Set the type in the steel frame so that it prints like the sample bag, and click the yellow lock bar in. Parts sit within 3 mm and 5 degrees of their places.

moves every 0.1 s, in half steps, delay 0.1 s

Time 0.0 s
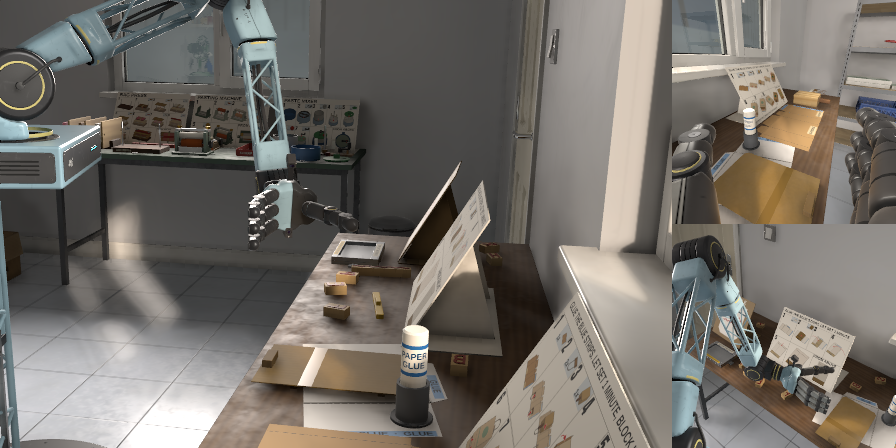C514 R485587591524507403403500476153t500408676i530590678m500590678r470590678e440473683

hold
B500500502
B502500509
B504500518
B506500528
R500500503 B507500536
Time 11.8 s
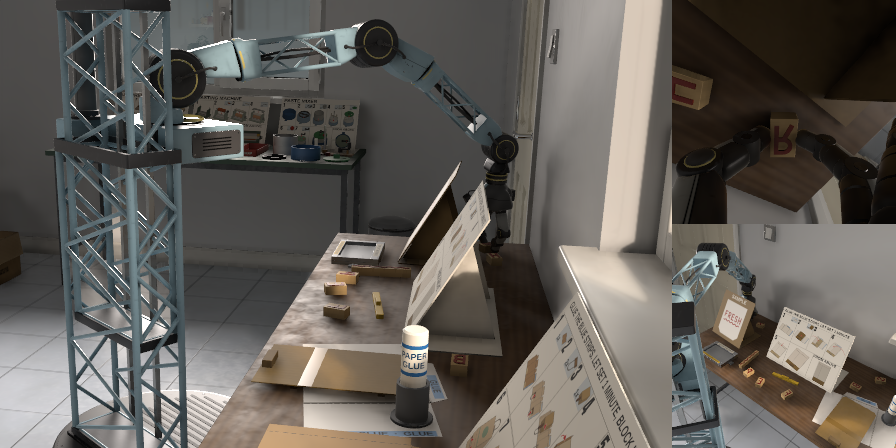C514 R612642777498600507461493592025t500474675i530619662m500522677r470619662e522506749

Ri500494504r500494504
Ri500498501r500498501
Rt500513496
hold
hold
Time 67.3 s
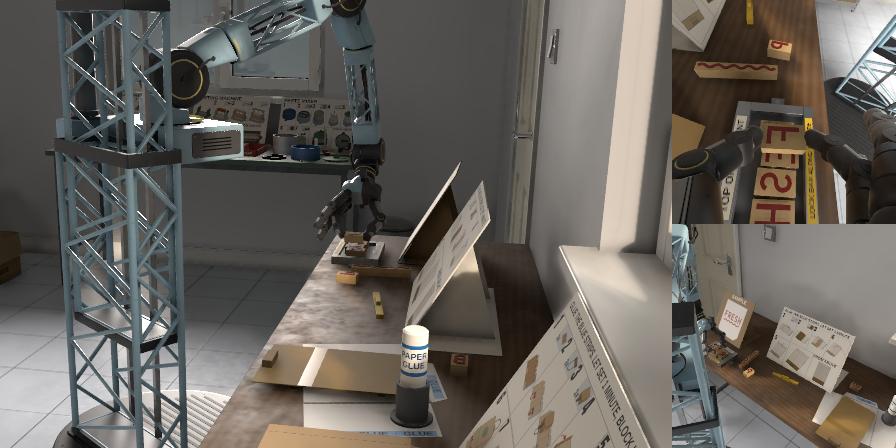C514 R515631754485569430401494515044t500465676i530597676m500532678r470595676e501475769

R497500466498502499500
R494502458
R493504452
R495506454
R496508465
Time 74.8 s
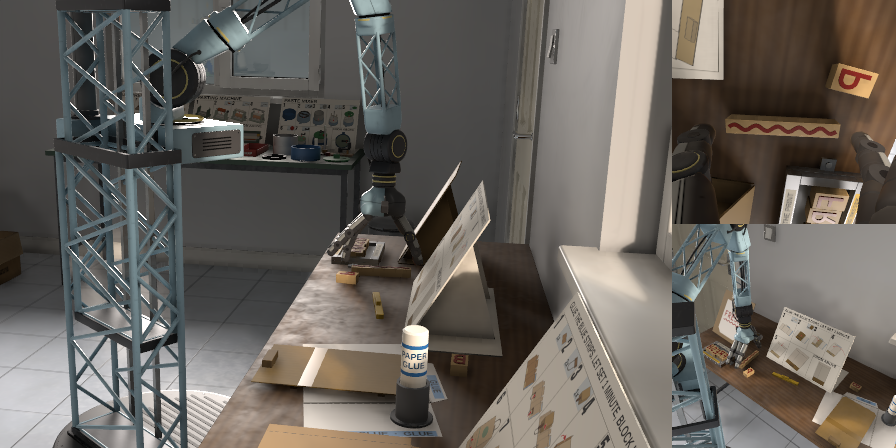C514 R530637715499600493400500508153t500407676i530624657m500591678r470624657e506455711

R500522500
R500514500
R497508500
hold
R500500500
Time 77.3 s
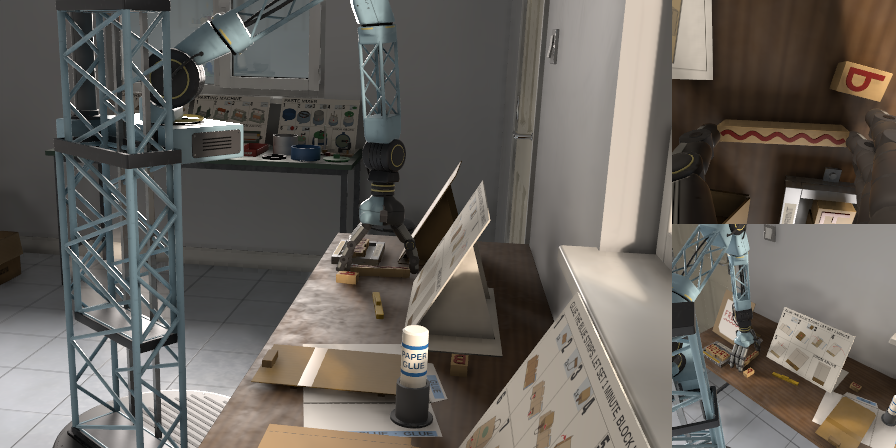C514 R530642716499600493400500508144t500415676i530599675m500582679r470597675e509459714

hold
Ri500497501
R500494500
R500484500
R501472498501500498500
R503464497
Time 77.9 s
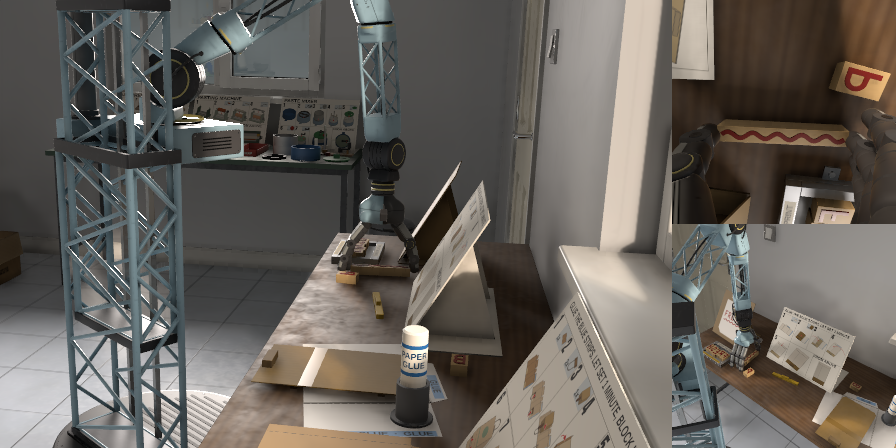C514 R530640716499600493400500508144t500414676i530595676m500582679r470595676e508458714

R505454497503494500500
R507442498506486500500
R506430500511482499500
R499422507513480500500e447450405
R497418513513480500500
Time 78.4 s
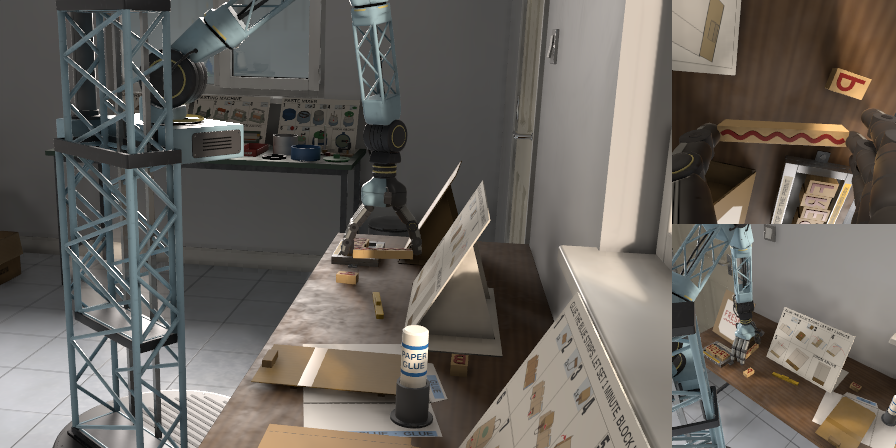C514 R531628715501600497400501500144t500414676i530595676m500582679r470595677e501448701

R494408526513480500500
R487392536514484502500
R483380551514492502500
R480380564512502502500
R475390579507518501500
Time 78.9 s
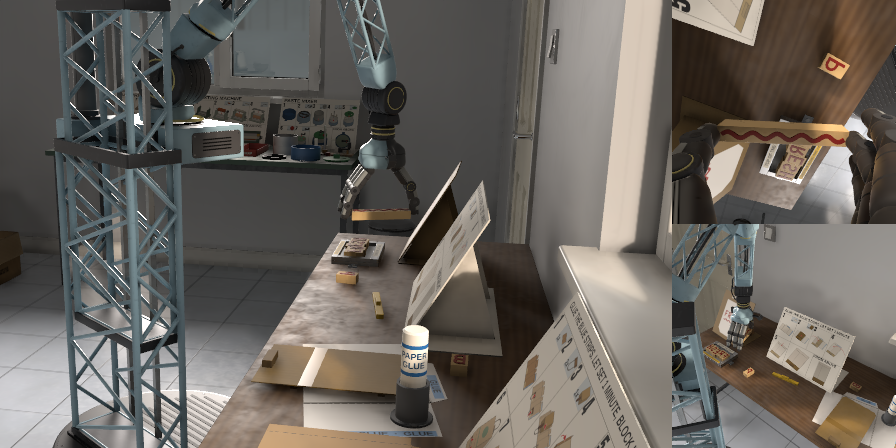C514 R529603723500600507401501486144t500414676i530595676m500582679r470595677e483433683

R472402589502534501500
R470422590497546500500
R474450580494550500500e461466567
R478474568494552500500e481482553
R482492555495552503500e499496541
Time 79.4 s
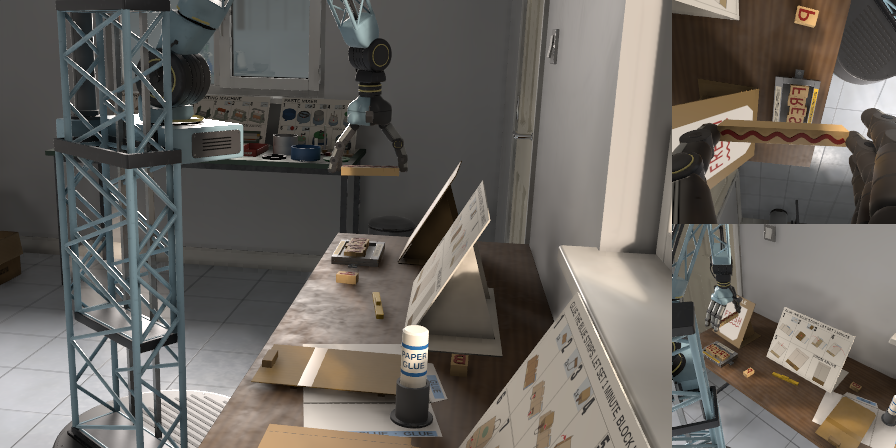C514 R522581743504600506401503516144t500414676i530595676m500582679r470595677e465419695

R481500553495552503500e505500549
R481512550495554503500e512504557
R482522543495556503500e516506564
R482534540495558503500e524514565
R480544538495560503500
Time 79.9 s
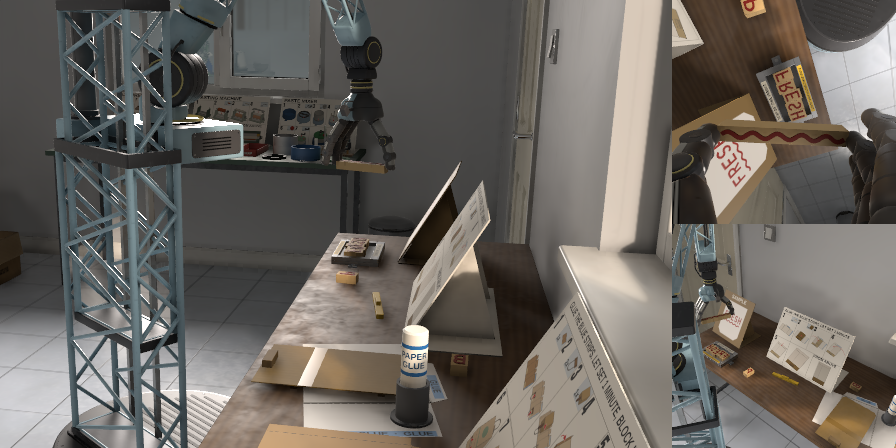C514 R518582755503600500419502559144t500414676i530595676m500582679r470595677e467419709

R479556534496562505500
R479566527496562505500
R479578522497562503500
R477588515499562502500
R475602508500562500500
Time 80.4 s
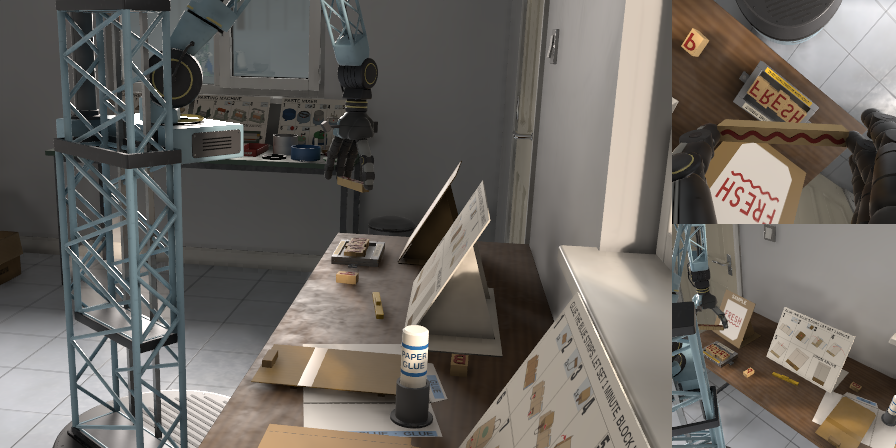C514 R513597763498600495462503592144t500414676i530595676m500582679r470595677e476426726

R476614498500560497500
R479612490500552494500
R482598484501540493500e535564580
R487572481500524494500e524550558
R493546484501512496500e516534540
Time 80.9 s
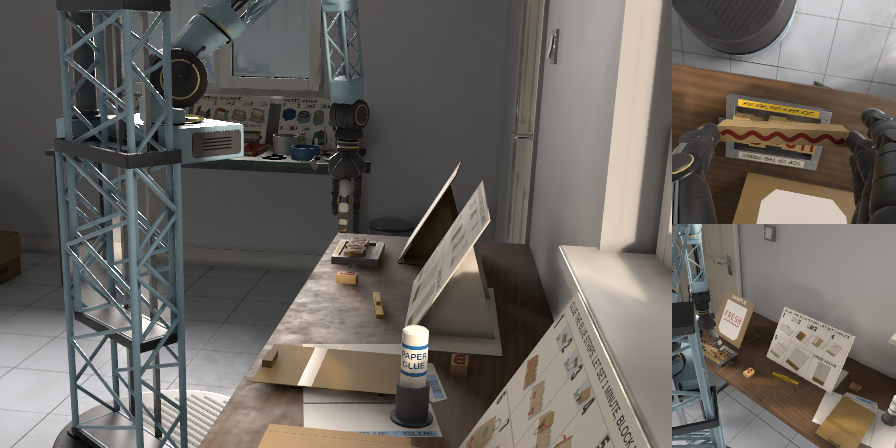C514 R507624763498600496509504599144t500414676i530595676m500582679r470595677e488442746

R498524490500506497500e506518524
Re501508511
hold
hold
hold
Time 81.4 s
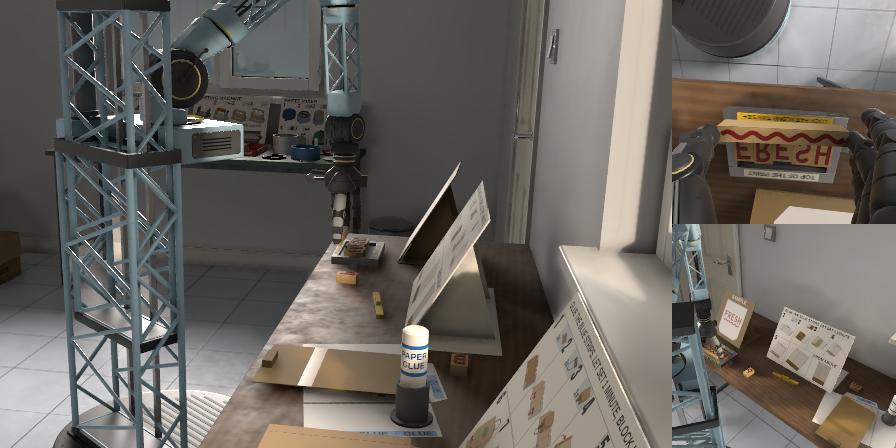C514 R506630760499600496516504599144t500414676i530595676m500582679r470595677e490447752

R500502500
R498502499
R498506499
R500508497498502499500
R500514497
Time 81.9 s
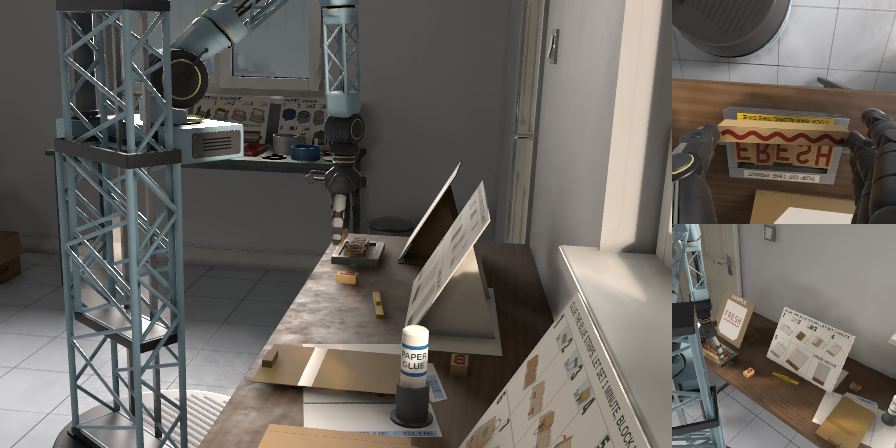C514 R506631760499600496516504599144t500414676i530595676m500582679r470595677e490447752

R500518500
R503518500
R507512498
R514504496
R520502496
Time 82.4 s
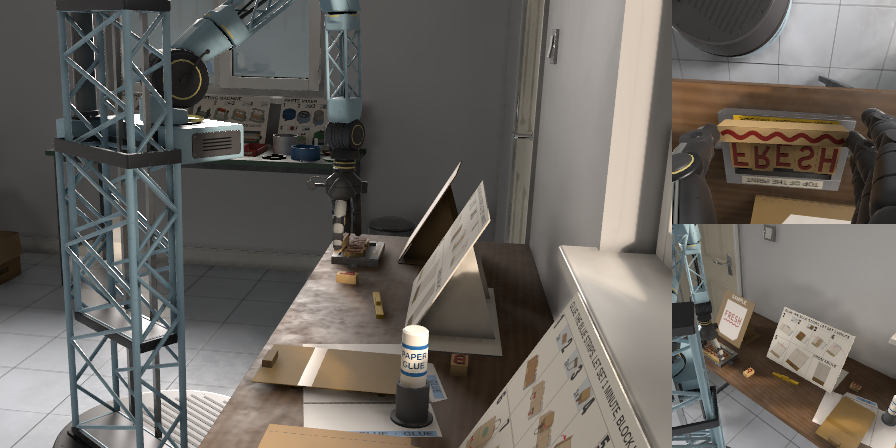C514 R507635760500600495516505599144t500414676i530595676m500582679r470595677e492451755

R524502497
R523502498
R518504497
R513506498
hold
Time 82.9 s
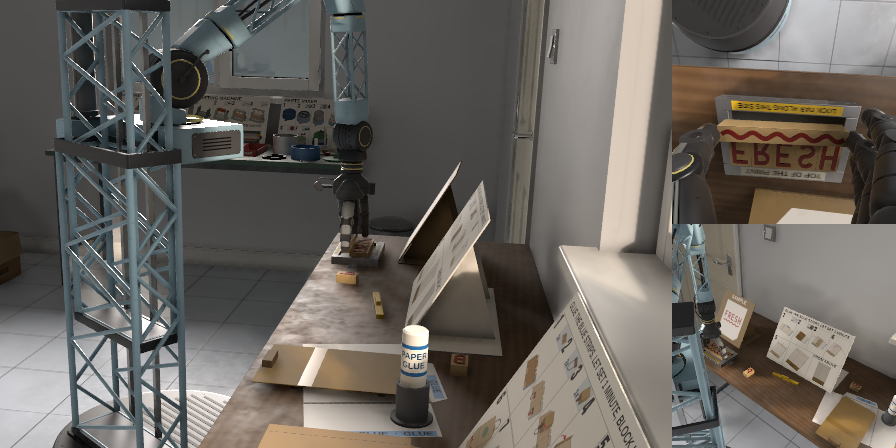C514 R512635759500600495516505599144t500414676i530595676m500582679r470595677e495452752

R504502501
R502502501
R502502504
R502500504
R503500503
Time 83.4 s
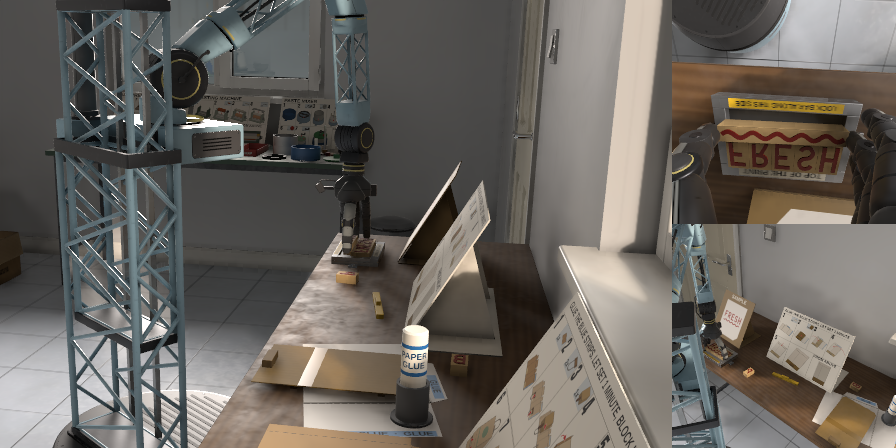C514 R513636759500600495516505599144t500414676i530595676m500582679r470595677e496453752

R503502500503500500500
R501506498
R501506498506500500500
R503506497506500500500
R503504497
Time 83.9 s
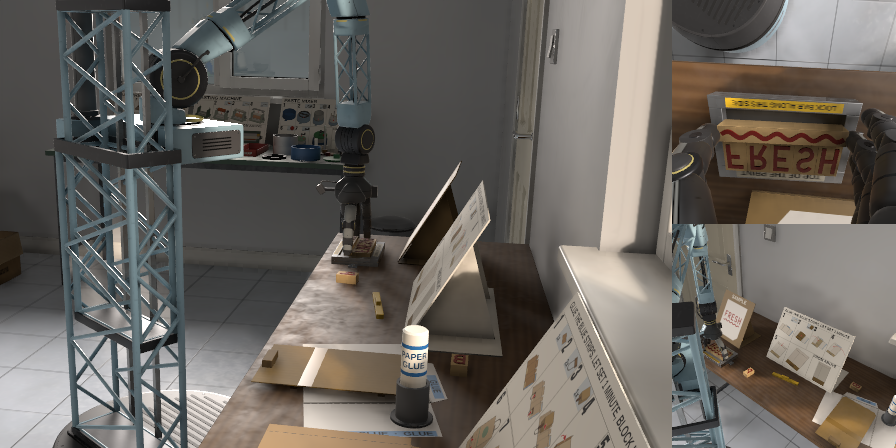C514 R513637759500600498516502599144t500414676i530595676m500582679r470595677e497454750

R501504498503500500500
hold
hold
R501500498
hold
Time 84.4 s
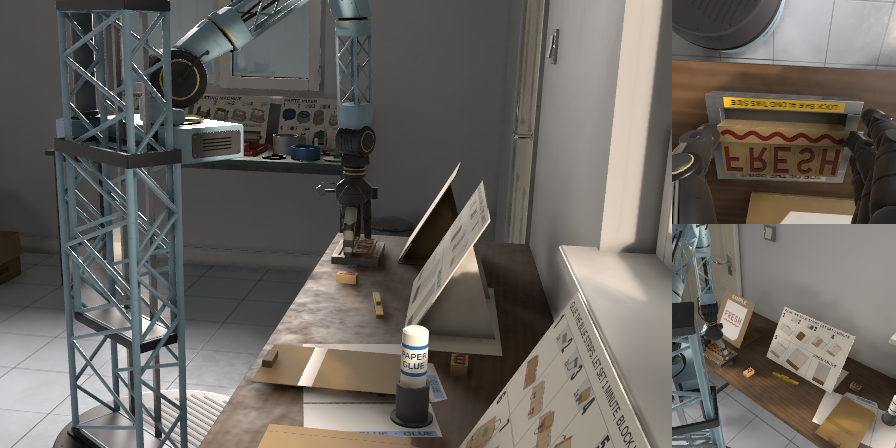C514 R514638759500600500516500599144t500414676i530595676m500582679r470595677e498455748

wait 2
Rt500517504m500477504
Rt500513504i500505498m500482504r500505497
Rt500505503i500514493m500492503r500515492
Rt500499501i500520488m500503501r500517491
Rt500494499i500520487m500507499r500520487
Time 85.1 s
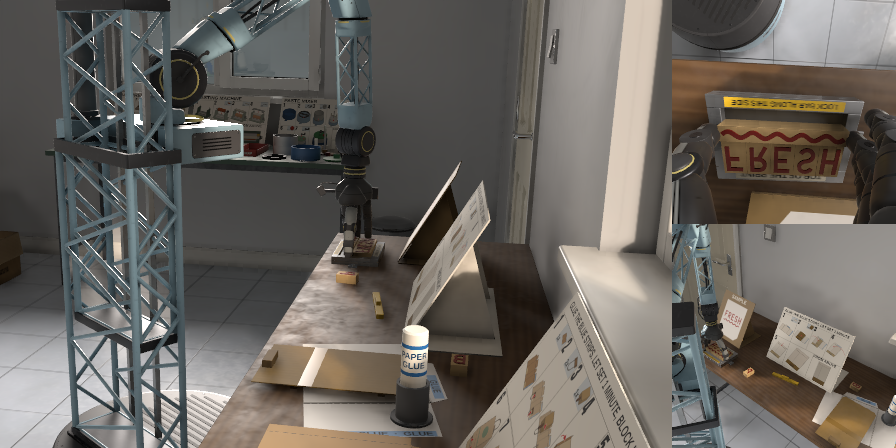C514 R514638759500600500516500599146t500414677i530601674m500583679r470600674e499455748

Ri500516489m500507499r500515489
Ri500510492r500512490
Rt500498500
Rt500499500i500503497
R500498500
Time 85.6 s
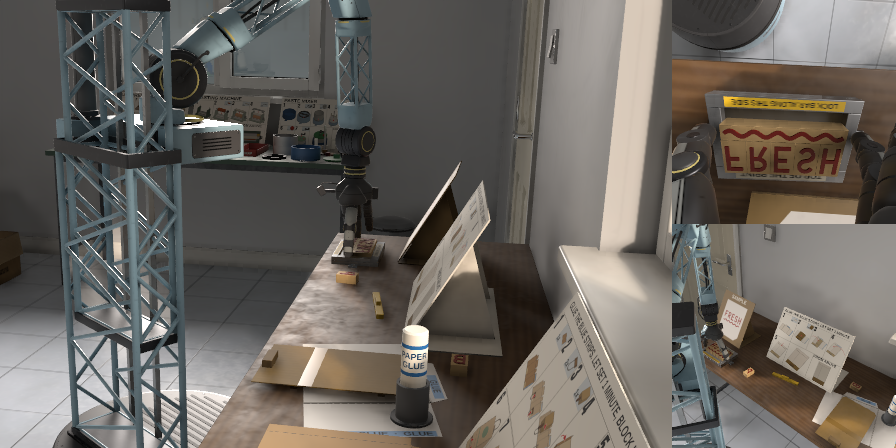C514 R514638759500600500517500599153t500408676i530622660m500591678r470623658e499455748

R500490500
R500478500t500502500i500503497m500498500
R497468497t500505500m500494500
R495462493t500508500m500492500
R494468474t500510500m500490500
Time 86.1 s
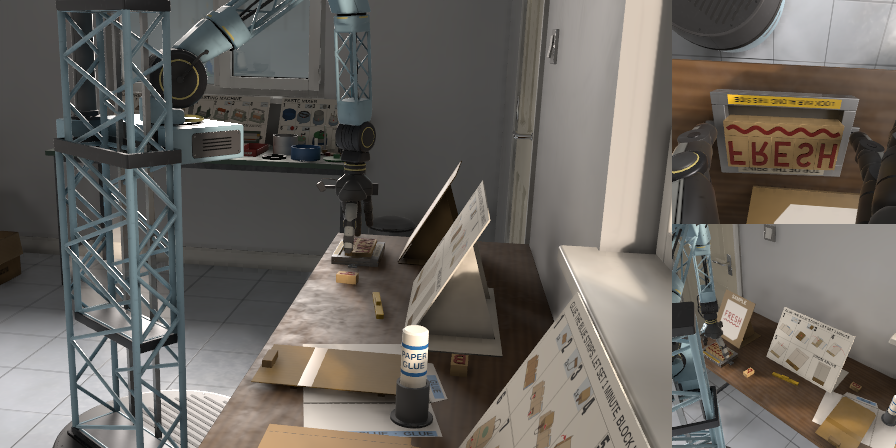C514 R514634759500600500516500599153t500410676i530622660m500588678r470625657e497451746

R496474449t500510500m500490500
R499482418500502503500t500509500m500490500
R502486396502500504500t500507499m500490499
R504492388500500506500t500506499m500490499
R504494390500498506500t500506500m500490500
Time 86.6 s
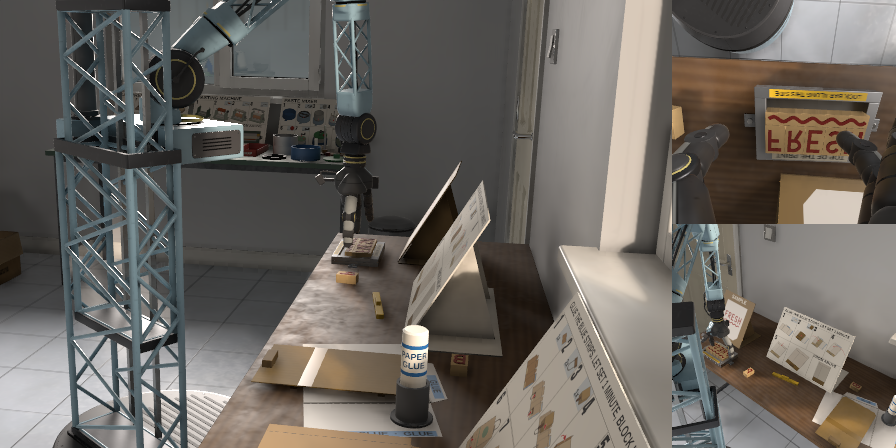C514 R513628744499600500517500599124t500424676i530621660m500571678r470625657e496445732

R504496393500498506500t500507500m500490500
R507498390500498506500t500508500m500489500
R508498386500498506500t500509500m500488500
R507500387500496506500t500509500m500488500
R506500385500494506500t500509500m500489496
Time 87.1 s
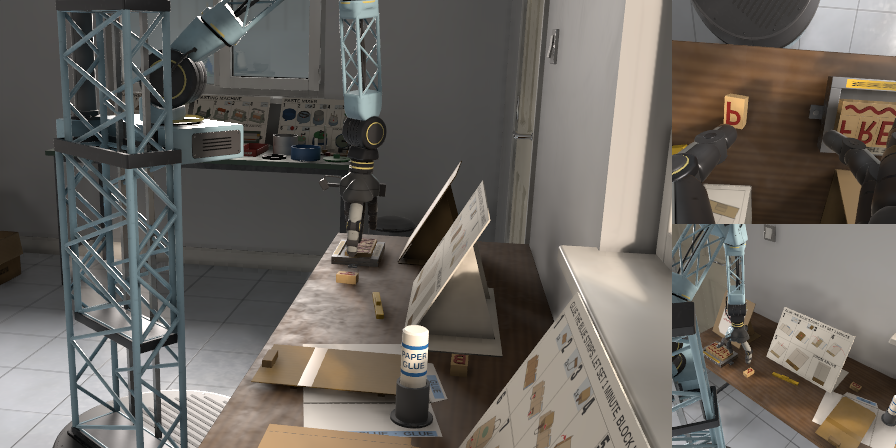C514 R514627716494600501514500599098t500434676i530621660m500555678r470625657e498445703

R510500380500494503500t500509500m500489490
R511500373499494502500t500509500m500489486
R511502370500492500500t500509500m500496493
R514504370498492499500t500509497m500496492
R521508371500490494500t500510492
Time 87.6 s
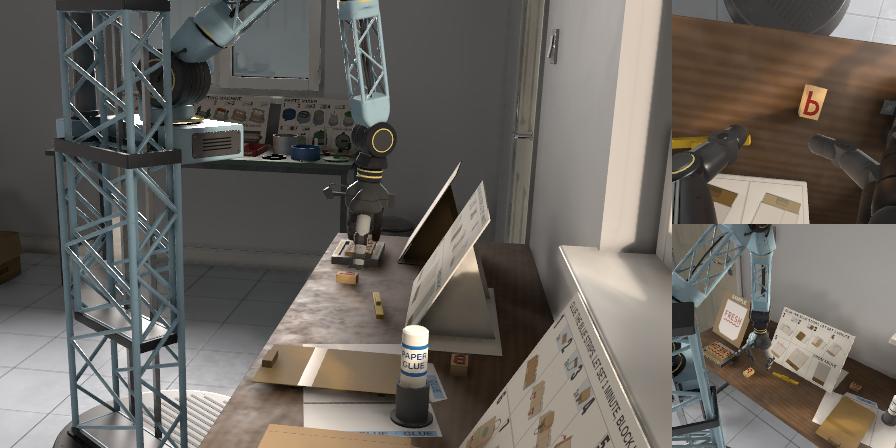C514 R516627686492600501508500600068t500446676i530621660m500537665r470625657e493447674

R523512378499490492500t500511488
R525522397499492489500t500510485
R528528421499494489500t500507496i500503497m500497499r500499501
R526528454499496492500t500497503m500500499r500500501
R516524475498498496500t500498500m500501500
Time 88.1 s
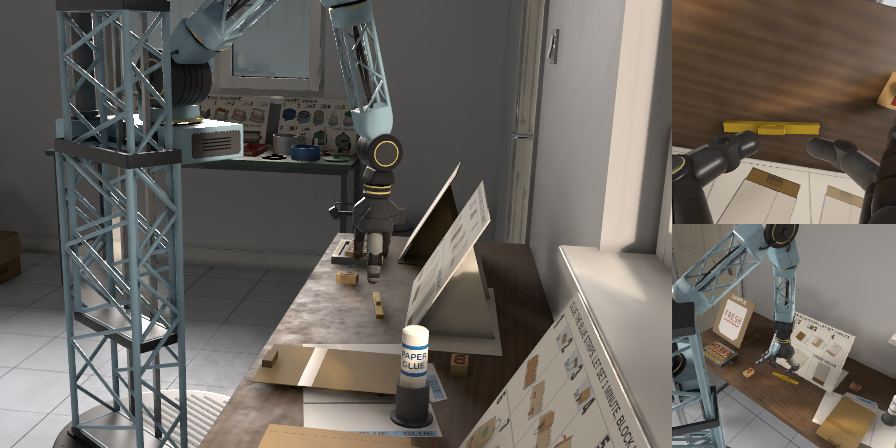C514 R523632658498600501501499600048t500463662i530621660m500534660r470625657e487453653

R509514492t500501495i500504496m500501500
Rt500504498i500502498m500494498r500498502
Rt500500498i500505496m500501500r500501499
R500498500t500500499i500503497m500502501
Ri500505496
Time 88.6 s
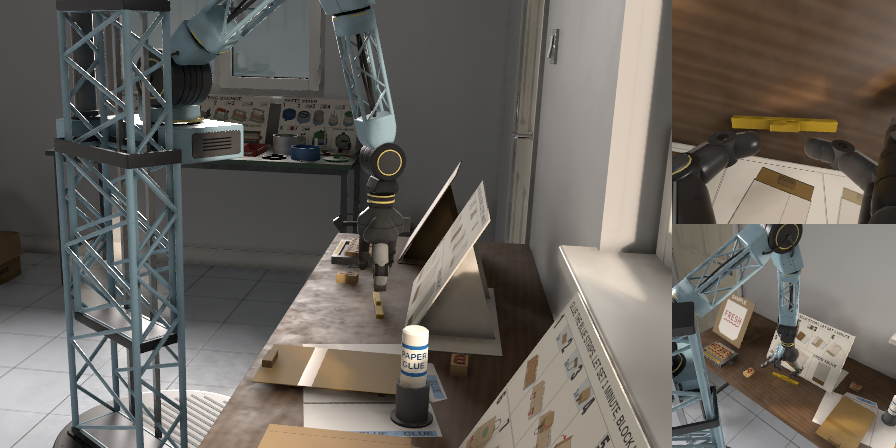C514 R525635655500600500500500600045t500463661i530620662m500531659r470623658e489456651

Rt500500498i500505496
hold
R499502502i500503497
R500510503
R500518503
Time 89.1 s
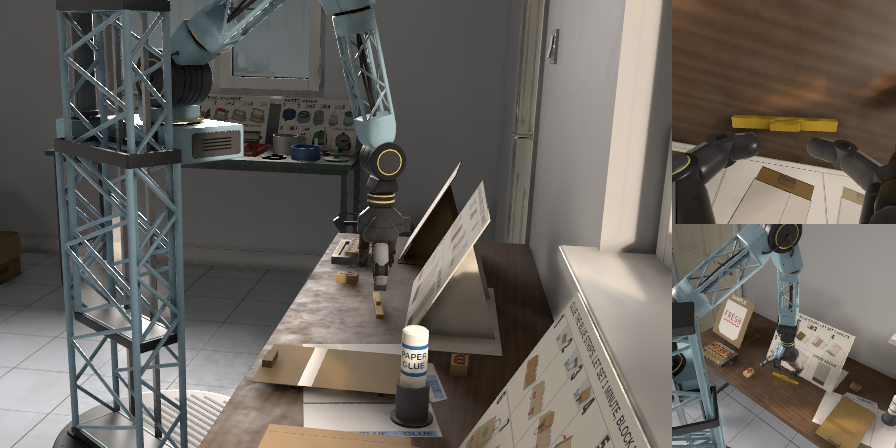C514 R525635655500600500500500600048t500463658i530624657m500535660r470623658e489456652

R502524504
R500526503498498499500
R500528503
R502526501
R501520498
